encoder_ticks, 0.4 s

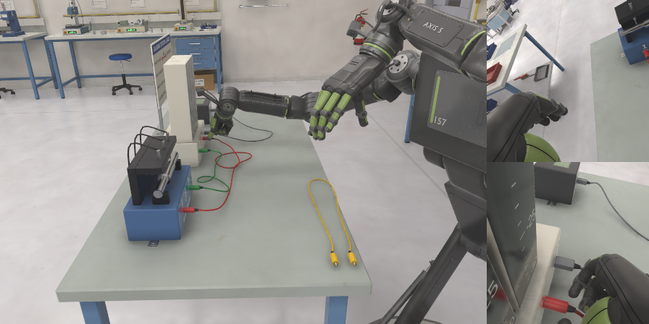R joints 34 53 -4 60 10 -85 110, 464 -721 927, 41 -16 -90, -55 -83 -10, 15, tips 17 26 106, 17 68 108, 6 44 74, -10 41 64, -22 39 58. L joints 109 17 -76 108 76 -103 88, 427 -12 1188, 0 0 -100, -100 0 0, 96, tips 15 12 123, 21 -106 124, 4 -106 125, -13 -107 122, -28 -104 102. Torso joints 455. Base. Camera 885 579 1446, -36 -84 -41, -91 40 -3
2431,2654,2000,2735,2160,1076,3297,15,17,26,106,17,68,108,6,44,74,-10,41,64,-22,39,58,3285,2238,1180,3279,2908,876,3047,96,15,12,123,21,-106,124,4,-106,125,-13,-107,122,-28,-104,102,455,0,0,2048

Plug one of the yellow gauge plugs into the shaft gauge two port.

2259,2668,2069,3001,2196,957,3357,14,18,26,106,17,68,108,6,44,74,-10,40,66,-21,39,59,3284,2238,1180,3278,2907,877,3046,96,15,12,123,21,-106,124,4,-106,125,-13,-107,122,-28,-104,102,455,0,0,2048
